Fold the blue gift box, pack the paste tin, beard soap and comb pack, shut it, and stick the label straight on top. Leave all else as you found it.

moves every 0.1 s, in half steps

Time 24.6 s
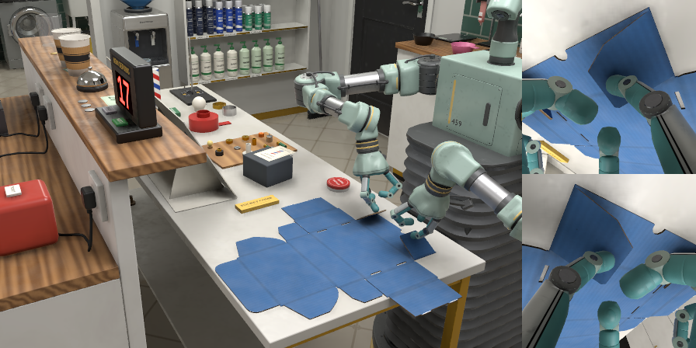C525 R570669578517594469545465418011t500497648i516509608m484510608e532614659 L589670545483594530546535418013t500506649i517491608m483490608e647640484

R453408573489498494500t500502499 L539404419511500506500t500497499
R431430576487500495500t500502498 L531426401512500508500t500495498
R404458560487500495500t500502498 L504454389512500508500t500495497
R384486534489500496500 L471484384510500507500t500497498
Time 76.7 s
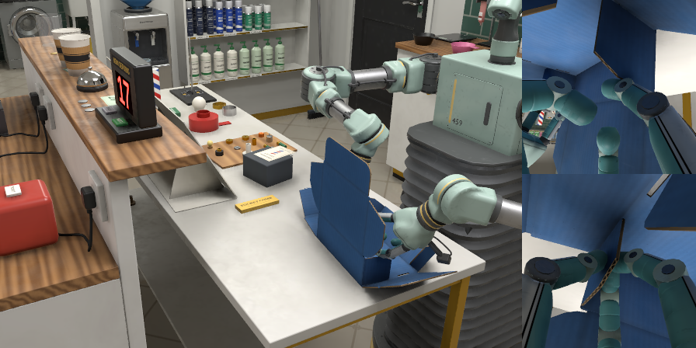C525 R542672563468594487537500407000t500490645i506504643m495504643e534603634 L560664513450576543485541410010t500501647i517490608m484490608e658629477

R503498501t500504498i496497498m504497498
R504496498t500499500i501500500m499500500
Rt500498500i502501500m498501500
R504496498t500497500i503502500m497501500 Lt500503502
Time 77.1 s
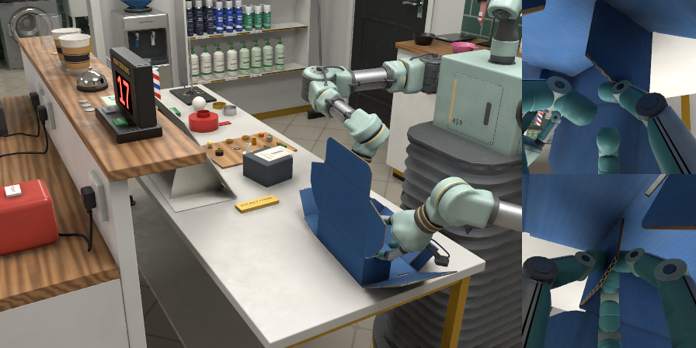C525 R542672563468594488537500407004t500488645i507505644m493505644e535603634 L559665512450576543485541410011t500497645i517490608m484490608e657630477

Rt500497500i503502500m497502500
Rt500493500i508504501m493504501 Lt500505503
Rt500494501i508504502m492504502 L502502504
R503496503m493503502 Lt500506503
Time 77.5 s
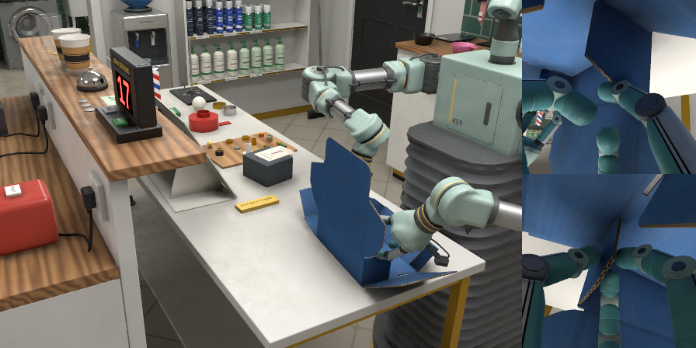C525 R543672562468594488537500407018t500481646i514508645m487508645e535603634 L559665512450576543485541410011t500498645i517490608m484490608e657630477

R520494511498498495500t500498501i504502502e498496505 Lt500506503
R537490519496498491500m497501501
R551486526495498485500 Lt500507503
R558484527495496483500 Lt500507504
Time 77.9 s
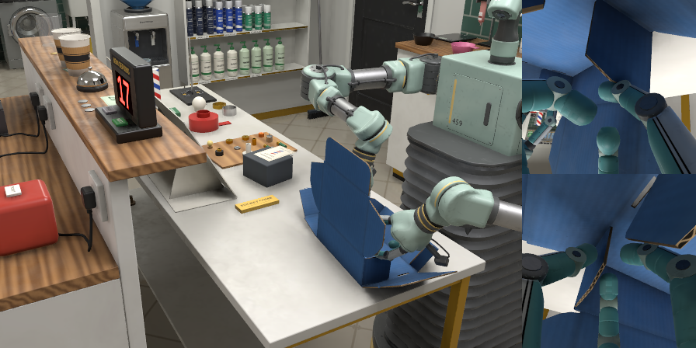C525 R547671564472595486538497407025t500480647i518510647m483510646e534603635 L559665512450576543485541410011t500498646i517490608m484490608e657630477

R560484528494496481500m499501500 L501504502t500507504
R560486528495496483500 Lt500507504
R562486527494498481500 Lt500507503
R558486527495498483500
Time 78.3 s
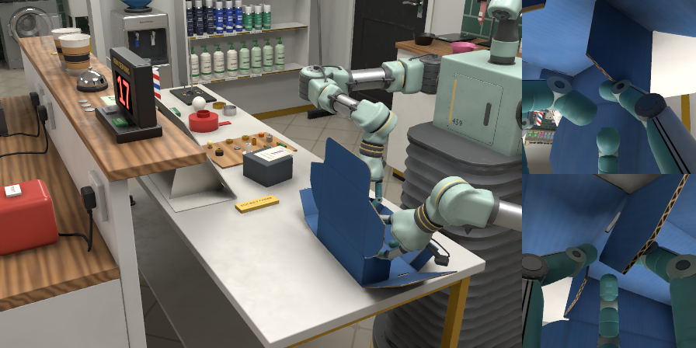C525 R557668568482597482539490408025t500480647i518510647m482511646e533604639 L559665512450576543485541410010t500499646i517490608m484490608e657630477

R542490521496498486500 Lt500508503
hold
hold
Lt500508504
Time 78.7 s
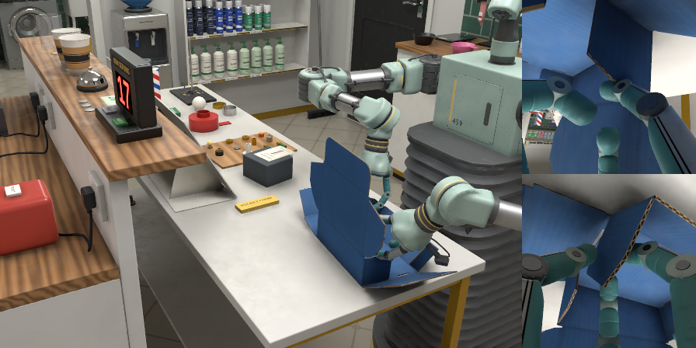C525 R563667571488597481539487409026t500480647i518510647m482511646e533606642 L559665512450576543485541410010t500499646i517490608m484490608e657630477

hold
hold
R500500500500502500500t500501499i498499499m501499499 Lt500509504
Rt500506498i492496497m507496497
R500502500t500504500i496498500m503498500
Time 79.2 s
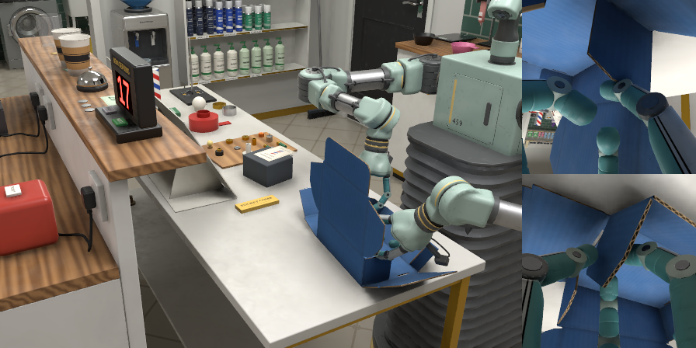C525 R563668571488597481539486409024t500480646i517510646m482510646e533606641 L559665512450576543485541410010t500499646i517490608m484490608e657630477

Rt500503501m502499501
Rt500501501m501499502
Rt500503499i496497498m504498499
Rt500509496i487493494m512493494
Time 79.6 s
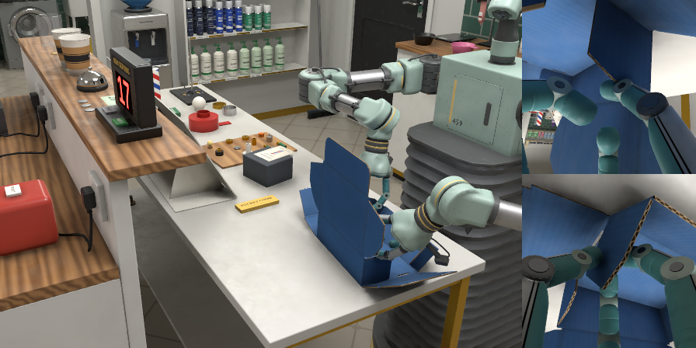C525 R563668571488597481538487409015t500485646i513507646m486508646e533606641 L559665512450576542485541410010t500500646i517490608m484490608e657630477

Rt500502499i498499499m502499499 Lt500509504
Rt500505498i495497497m506497497
R499498503t500511494i489492492m512493492
Rt500516491i483489487m518489487 Lt500509505
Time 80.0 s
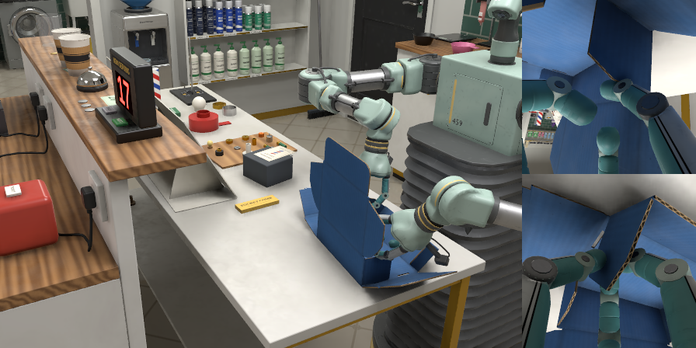C525 R563668571488597481538487409002t500489644i506504643m493505643e533607641 L559665512450576542485541410010t500500646i517490608m484490608e657630477

Rt500514492m516490489
R500498504t500514492i484490489
Lt500509504
hold
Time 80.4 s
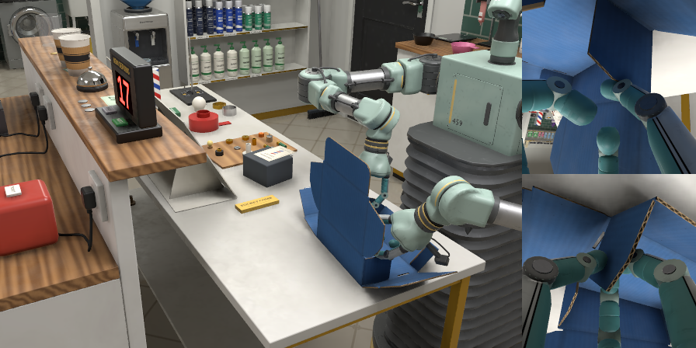C525 R562668571488597481538487409000t500490644i505504643m494504643e533607642 L559665512450576542485541410010t500500647i517490608m484490608e657630477

R498498501
R488502497501502493500 Lt500509503
R477508493504502485500
R467512490508500479500t500515492i484490488
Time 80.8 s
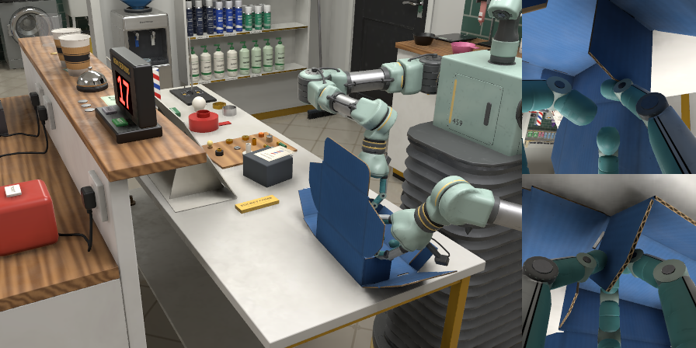C525 R561669570491598482537486408000t500490644i505504643m494504643e533607643 L559665512450576542485541410010t500500647i517490608m484490608e657630477

R465518489509500476500
R464524488509500476500
R467528489509500476500m516490488
R472532491506500480500 Lt500508504
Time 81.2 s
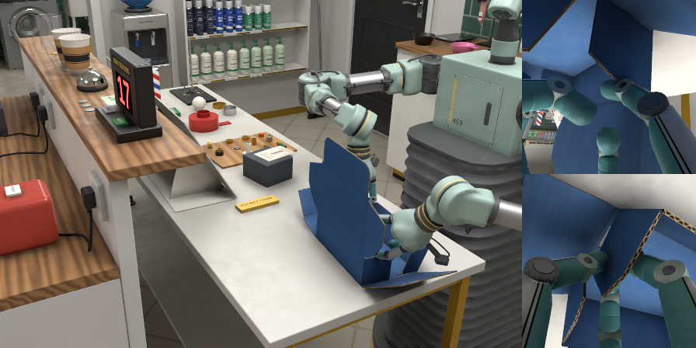C525 R556671568504599487535487407000t500491644i505505643m494505643e533610643 L559665512450576542485541410010t500500647i517490608m484490608e657630477

R480536494506500484500
R488528497502500490500
R496520500
hold
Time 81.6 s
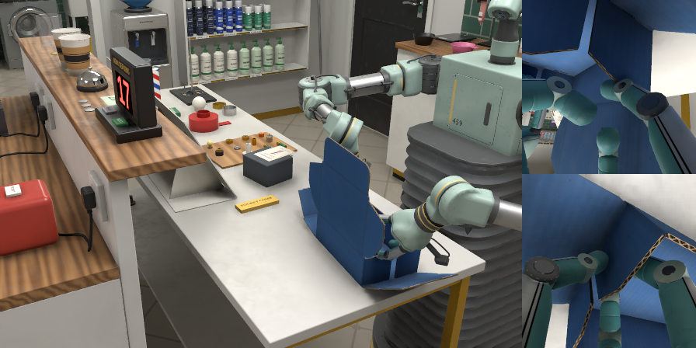C525 R553675567511599489534486407000t500491644i504505643m494505643e533613643 L559665512450576542485541410010t500500647i517490608m484490608e657630477

hold
hold
Rt500517489i480486483m521487483 L501508502500500509500
Rt500518489i479486482m522486482 L502510504498500521500
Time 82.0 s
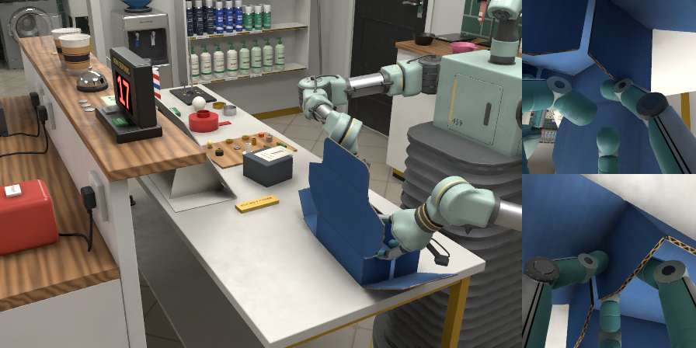C525 R553675567511599489534486407000t500491643i504505643m494505643e533613643 L559664512450575542485541410010t500500647i517490608m484490608e657630477

L503512503498502529500
Rt500518489 L503512503497502532500
L503514503497504532500
R503506503 L503514503497502532500
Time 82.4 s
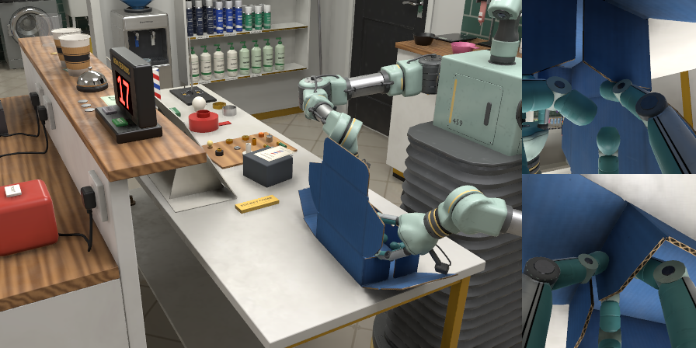C525 R553675567511599489534486407000t500492643i504505643m494505643e533613643 L559665513437565542476535409010t500499646i517490608m484490608e665634477

R500500500500498500500t500512493i486489489m516489488 L502514504497502523500
R497494497t500500499i500498498m502498498
R498484496t500489503i513505504m489505503 Li501501501
R501468497500498500500i511504504m490504503 Li501502501
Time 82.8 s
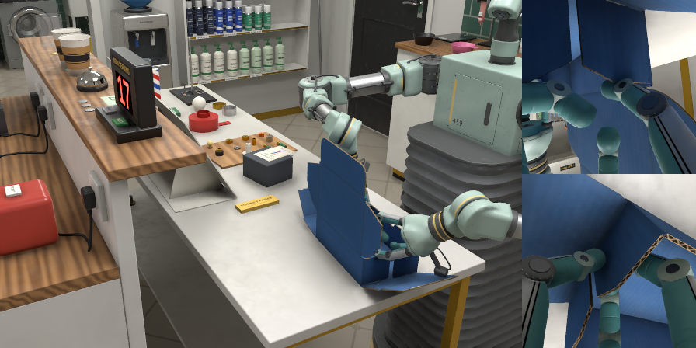C525 R552674567511599489535486407011t500485645i510507644m489507644e533613642 L559664513432561542473532409010t500501647i515489608m484490608e668636478

R500432500t500486503i513506503m488506503
R499398507t500494501i506503501m494503501 Li502503501
R487380530488500499500t500490500i511506500m489506500
R474384555475500498500t500492499i509505500m491505500
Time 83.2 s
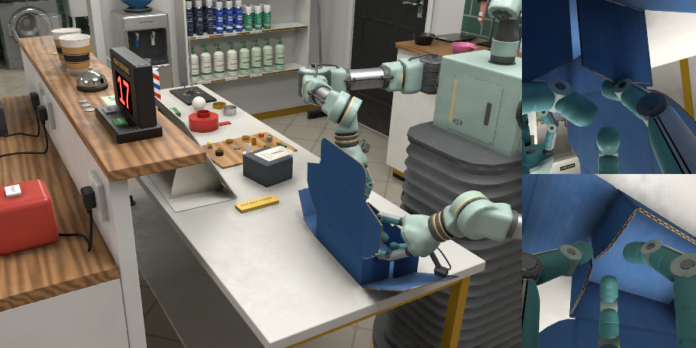C525 R551659569511598487535483408036t500473647i522513646m478512646e532605644 L559664513432561542473533409009t500501647i515490609m484490608e668636478

R452416585463500496500t500494500
R434452603458500494500 Li503503500
R418490612456500493500e520544694 Lt500507503
R412514613454500494500e537556689
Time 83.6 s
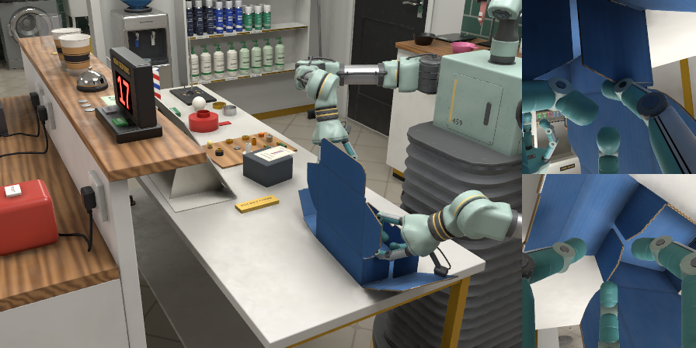C525 R541652584515592464535461415046t500469647i527515646m473515646e532606670 L559664513433561542474533409010t500501647i516491608m484490608e668636478

R410528612452500495500e552558678 L501516502
R412534609455500496500
R431540592469502498500 Lt500506502
R454546568482502499500
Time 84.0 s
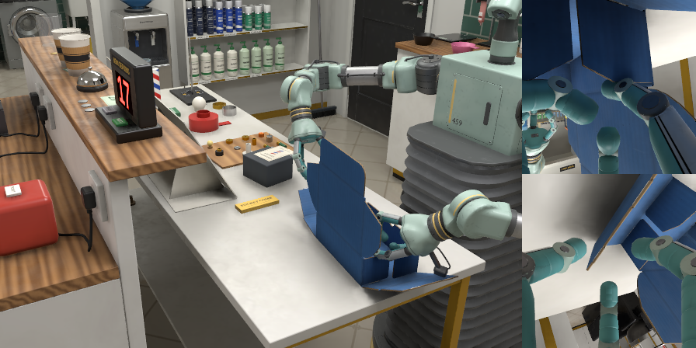C525 R528657600517581444533442425046t500469647i527515646m473515646e541614697 L559664513433561541474532409010t500501647i517491608m484490608e668636478

R476554544
R489560525498500501500
R500564504 Lt500506503
R506564489
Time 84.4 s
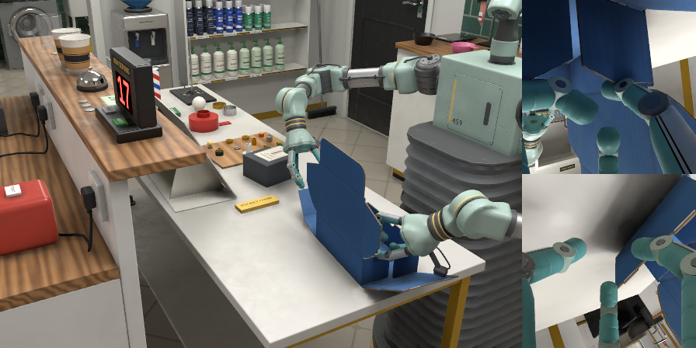C525 R526667604516580443533441427046t500469647i527515646m473515646e544619702 L559664513433561541474533409010t500501646i517491608m484490608e668636478

R512562473 Lt500505503
R514556468 Li502501500
R512538473 Lt500505503
R508520483
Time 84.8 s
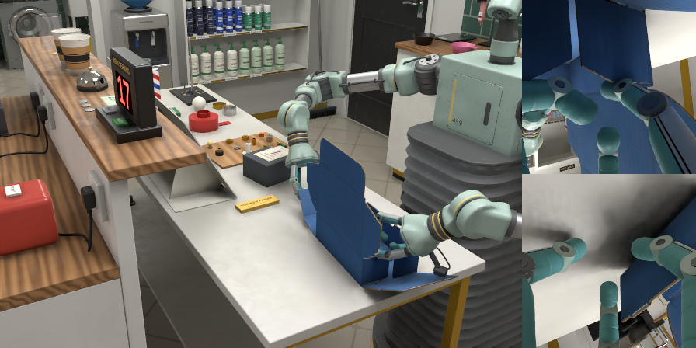C525 R527675599516580443534441427046t500469647i527515646m473515646e543624699 L559664513433561541474533409009t500500647i517491608m484490608e667636478

hold
hold
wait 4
R501498497
hold
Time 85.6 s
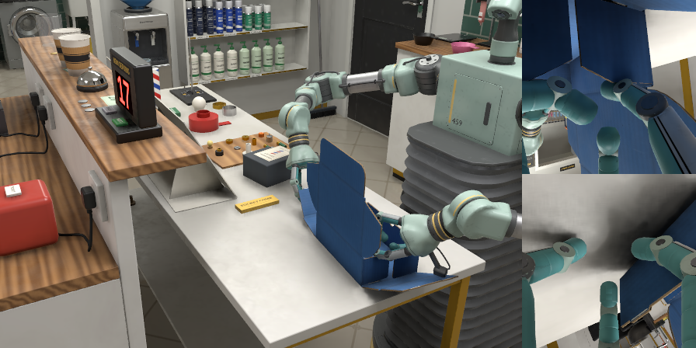C525 R528676599516580443534441426046t500469647i527515646m473515646e543624698 L559664513433561541474532409009t500500647i517491608m484490608e668636478

hold
hold
R505492491487498495500 Li501501500
R507482482476498491500
R511470471
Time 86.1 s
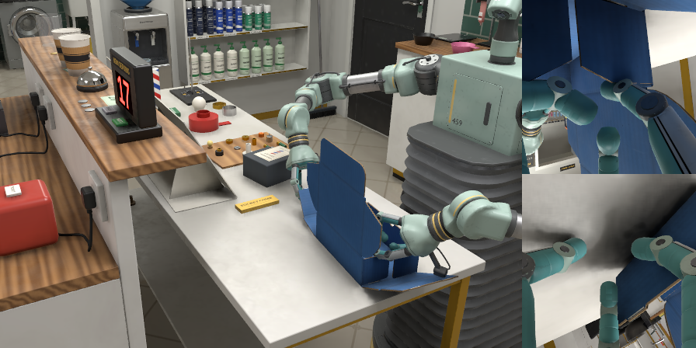C525 R528675597518577439533437430046t500469647i527515646m473515646e544625698 L559664513432561541473532409010t500500647i517490608m484490608e668636478

R514456463491500500500
R517448455505500507500
R520444452512502512500
R522446446515502515500
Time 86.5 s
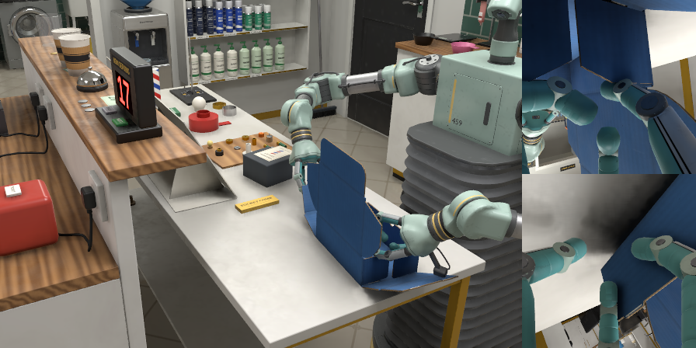C525 R530668591517576438534436431046t500469647i527515646m473515646e541624694 L559664513432561541473532409009t500500647i517490608m484490608e668636478

R525450443518502516500
R526456440519502518500
R527460438520504520500m500501501
R528466435520504522500e468450407
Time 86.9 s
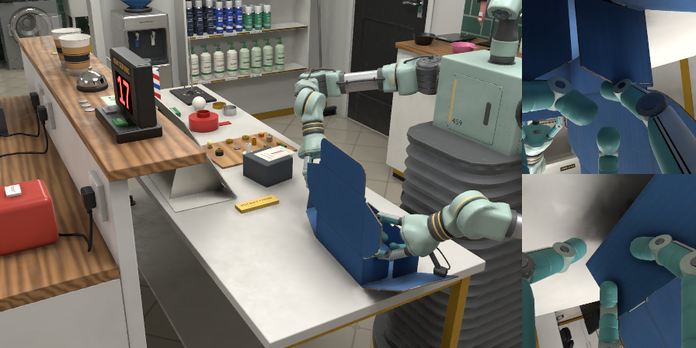C525 R534661582509584446538447424046t500469647i527514646m473515646e536618683 L559664513432561541473532409009t500500647i517490608m484490608e668636478

R529470432520506522500e472452401
R529476432521506519500i500503501e477452392
R530482430521506517500
R530492430522504514500
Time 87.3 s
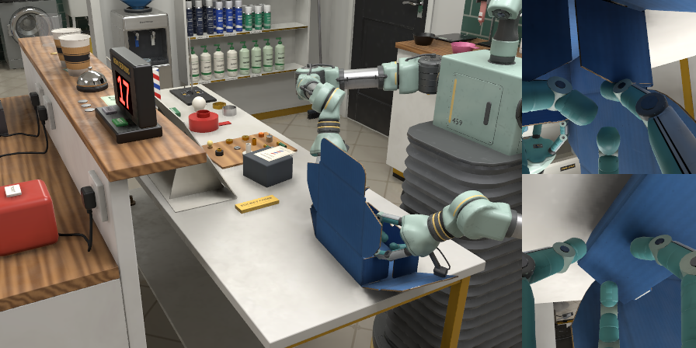C525 R538657572498590456541460418046t500469647i527515646m473516647e532610667 L559664513432561541473532409009t500500647i517490608m484490608e668636478

R529502432523504512500i500503501 Li501501501
R525520439522504510500
R522534446519506509500
R516542462524506509500m500500499
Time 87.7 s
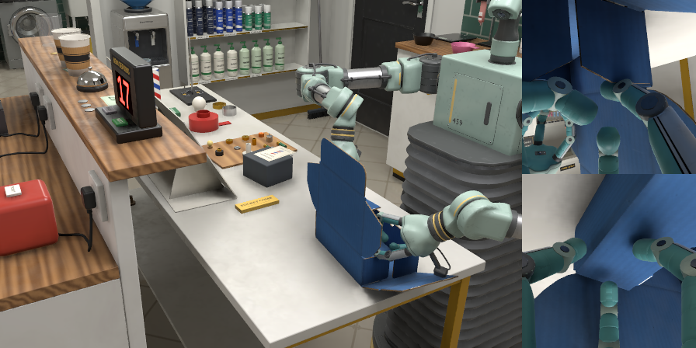C525 R542658562492594466541472413047t500469647i526517647m473516647e532606649 L559664513432561541473532409009t500500647i516490608m484490608e668636478

R509542476530508513500i501500500
R503536488537508514500
R501528493538508516500i502499500
R501518497527506512500i503499501 Lt500507503i502502500
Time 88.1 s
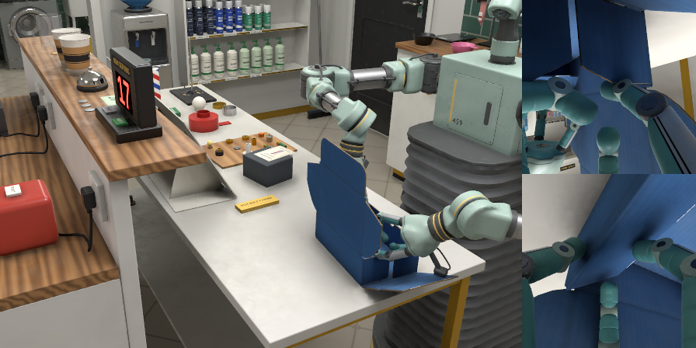C525 R543666559484598485539492408047t500468647i526517646m473516646e534603635 L559664513432561541473532409009t500500647i516490609m484490608e668636478

Ri503498501
R501502502506502504500
R499500503t500501499
Ri502498500
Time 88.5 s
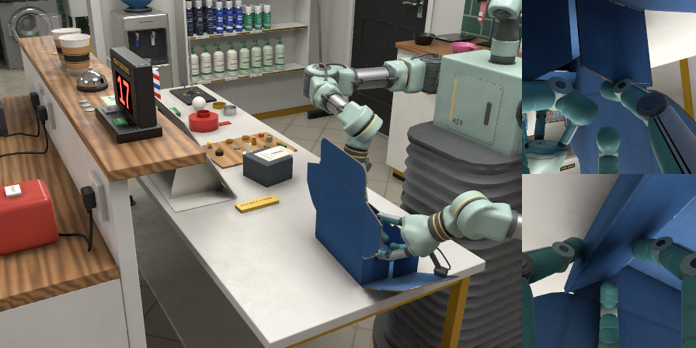C525 R543667559480598492537500407047t500468647i526516647m473516646e536601630 L559664513432561541474532409009t500500647i516491608m484490608e668636478

Rt500502499
hold
hold
R500510500
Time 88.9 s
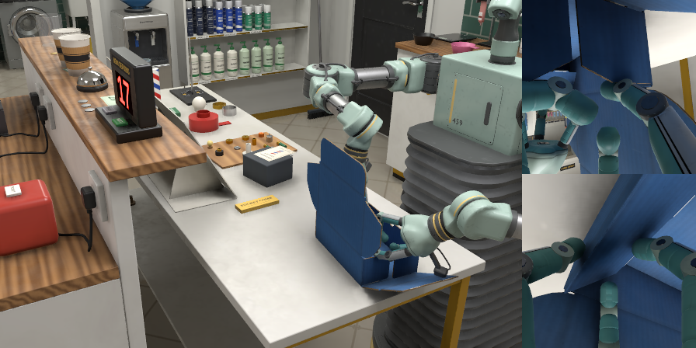C525 R543667559480598492537500407047t500468646i527516647m473516646e536601630 L559664513432561542473532409009t500500647i516491608m484490608e668636478

R500528500
R500546500t500502500
R499556503t500501500
R499550503501500497500t500504499i495497499m505497499
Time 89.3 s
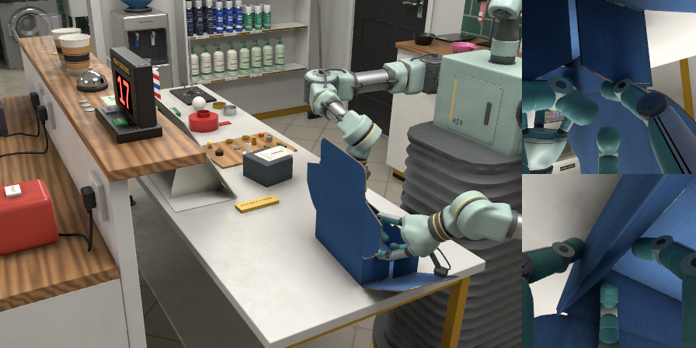C525 R543674559480598492537500407047t500469646i527516646m473516646e536605630 L559664513432561542473532409009t500500647i516491608m484490608e668636478

R498536505t500511496i485491494m514492494 Li503501500
R497520508502500495500t500520492i476485488m524486488
R495510509503500492500t500524489i473482483m526485484
R494504507504500489500t500522490i481486488m517488489
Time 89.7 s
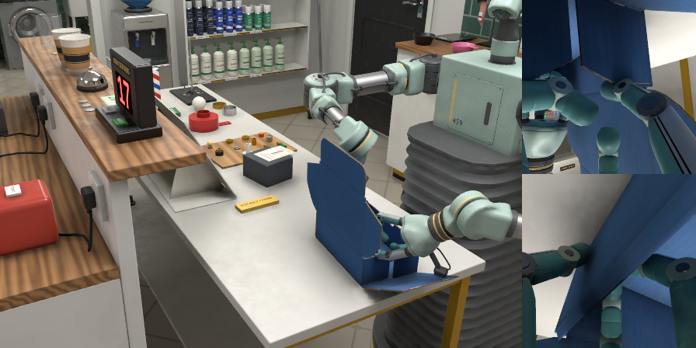C525 R543677560484598494537500407013t500476643i506507638m494507638e536608631 L559664513432561542473532409009t500500647i516491607m484490608e668636478

R496502506504500485500t500524489i491490495m509489494
R495500504506498484500i494491497m507489496
R495500504505500482500t500521491i488490492 Li502500501
R495500504505500482500t500518492i488490491m511491492 Li502500502
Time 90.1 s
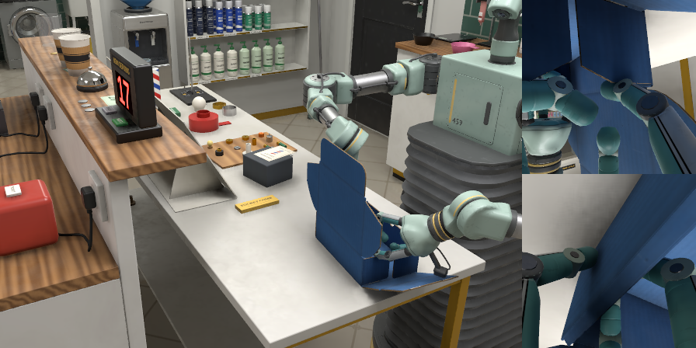C525 R542677561492600497537500407007t500482643i506506639m494506639e536608631 L559664513433561542473532409009t500500647i517491608m484490608e668636478

R495500504507500482500t500519492i486489490m514490491
R495500504t500519491i485489489m514489490
R496502506t500519491m515488490
R498502505500500496500i484488488m515488489
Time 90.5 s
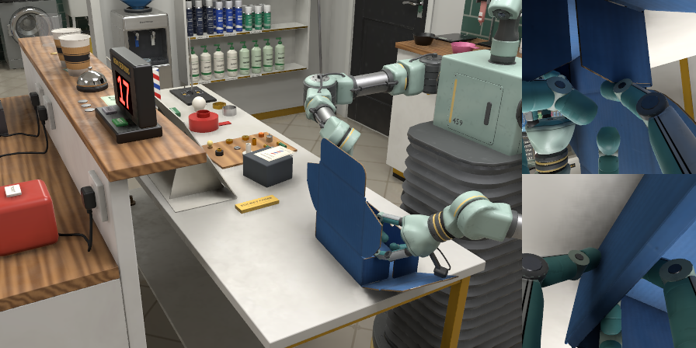C525 R542677562499600500537500407005t500485643i506506640m495506640e536609631 L559664513432561542473532409009t500500647i516490608m484490608e668636478

hold
Rt500519491i483487487m516488488
Rt500518490
hold
Rt500518490m517488487
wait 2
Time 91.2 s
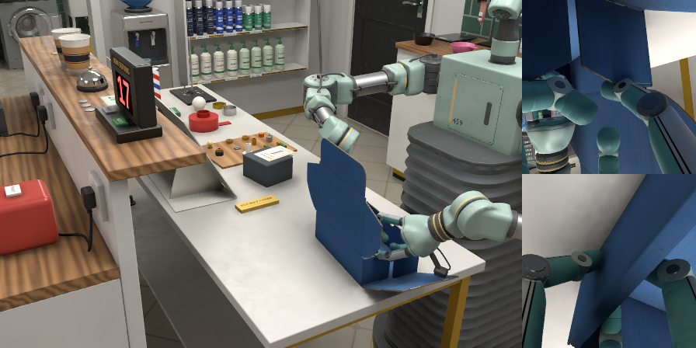C525 R541677562499600500537500407004t500486643i505506641m495506641e535609632 L559664513432561542473532409009t500500647i516490609m484490608e668636478

R501508502 L512484517479520503500i502501500
R501514502 L524454531457538506500
L543438553440554507500
R499514503i482488486m516488487 L557434571432560508500t500497499i500499500
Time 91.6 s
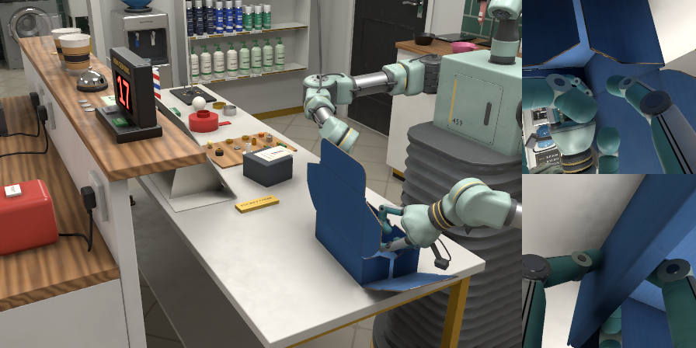C525 R541677562500600500537500407004t500486643i506505641m495505640e535609632 L561661515437565541462520410014t500506649i518491609m484490608e666631476

L567446587429562507500t500494498i499499500
L563454594428562505500t500495498
L540470605430562505500t500497498i499500500
L513484614430562505500e376442515
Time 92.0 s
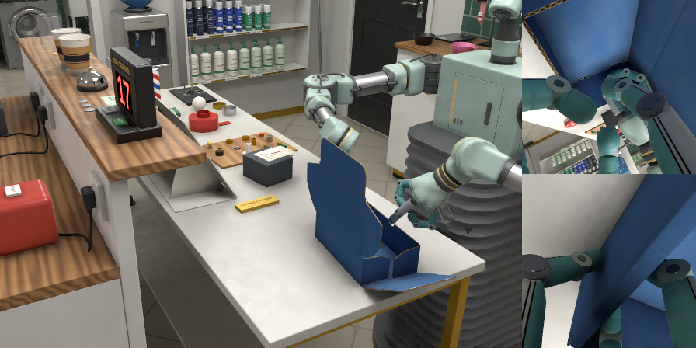C525 R541677562499600500537500407004t500486643i506505641m495505640e535609632 L571653529447578533433485427010t500501648i517490609m484490608e659621474

L490496622430562505500
L480502623430562505500
L474506625430562505500
L470510625433560506500
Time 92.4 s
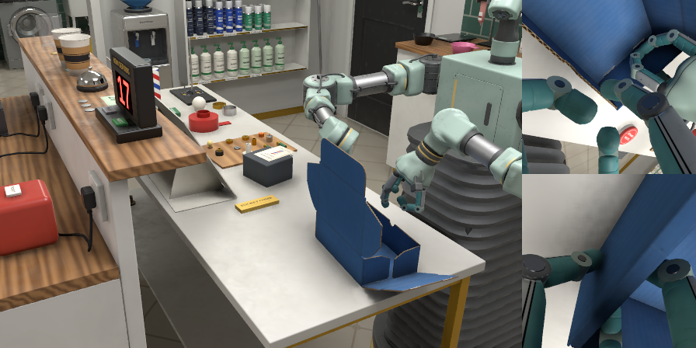C525 R541677562500600500537500407004t500486643i506505641m495506640e535609632 L570653550454587515413459471010t500500646i517490609m484490608e633611482

L457522626448546506500
L448534619467530504500
L457530587
L475518548
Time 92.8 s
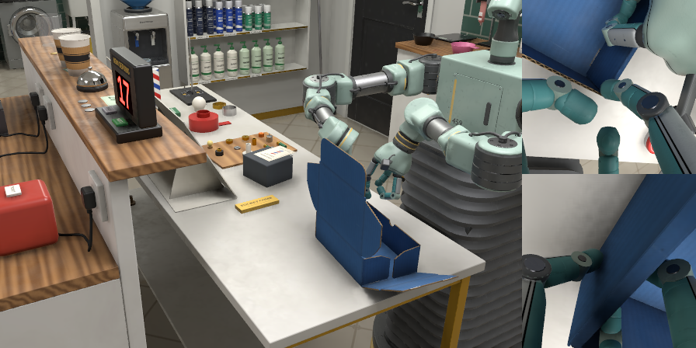C525 R541677562500600499537500407004t500486643i506506641m495506640e536609631 L562657568454589504411454500010t500500646i517490609m484490608e609605499

hold
L498500505500500500500
hold
hold
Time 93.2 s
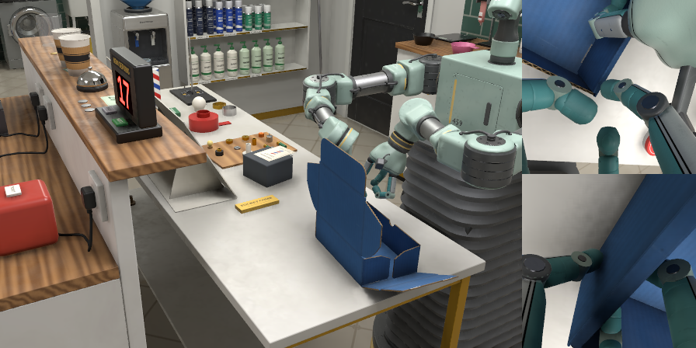C525 R541677562499600500537500407004t500486643i506506641m495506640e535609632 L561658570454589503411454501010t500500646i517490609m484490608e607605501

hold
L501506497
L505512496
L505520496501500502500
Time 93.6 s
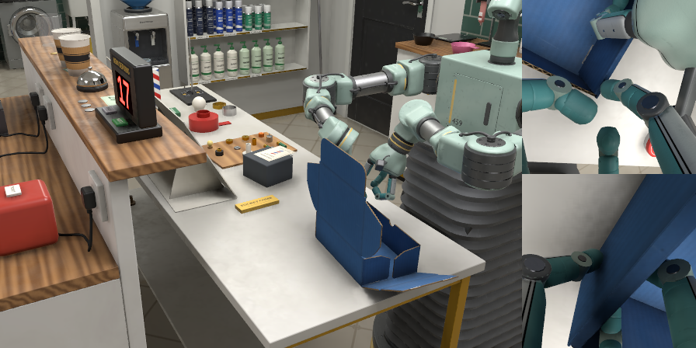C525 R541677562500600499537500407004t500486643i506506641m495506640e535609632 L562660570454589503411454501010t500500646i517490609m484490608e607606501

L504524498
L502524499
L502524499
L502530499501500497500
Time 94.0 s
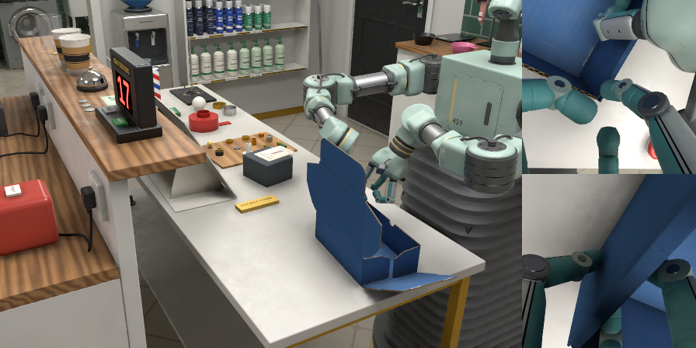C525 R541677562499600499537500407004t500486643i505506641m495506640e535609632 L562661570452588504412452501010t500500646i517490609m484490608e607608501

L502534499
L502534499t500500501
hold
Lt500500502
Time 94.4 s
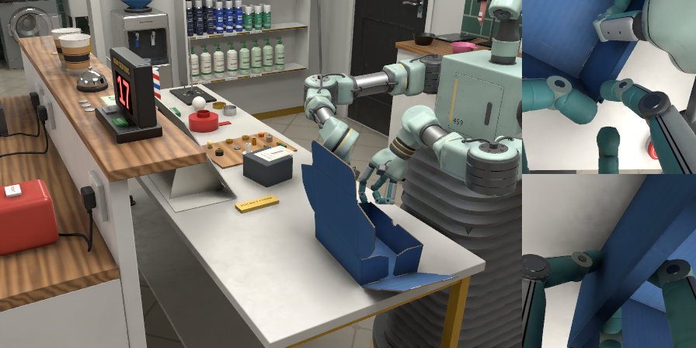C525 R541677562499600500537500407004t500487643i506506641m495506641e536609631 L561662570451587504413451501010t500500645i517490609m484490608e608609500

R500510500
hold
hold
R500512500t500514494i487489490m512490491 Lt500501502
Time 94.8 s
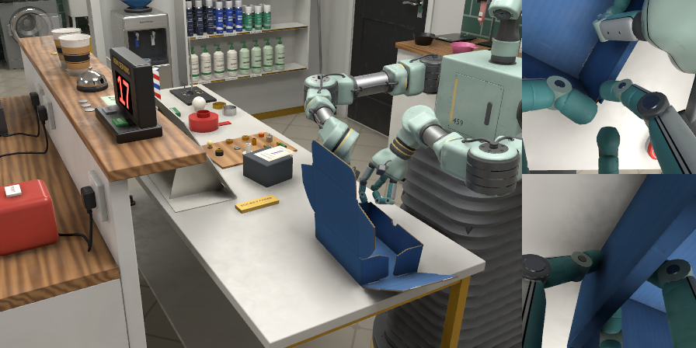C525 R541678562499600500537500407004t500487643i506506641m495506641e536609631 L561662570451587504413451501010t500499645i517490609m484490608e608609500

Rt500511496i490491493m509492494 Lt500501503
Rt500509497i493493495m506493496
Rt500508497i494494496m504494497
Rt500507497i495495497m503495498 Lt500502503
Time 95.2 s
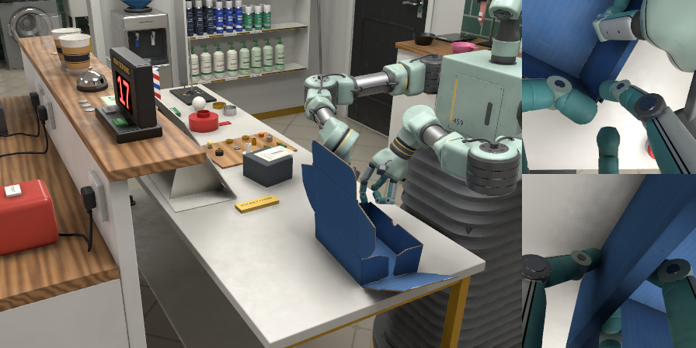C525 R541678562499600500537500407005t500485644i506506642m495506641e536609631 L562661570451587504413451501011t500498646i517490609m484490608e608609500

Rt500507497i496496497m502496498 Lt500503503
Rt500506497i497496498
Rm502496498
Rt500505498i498496499m501497499 L501538502t500504502
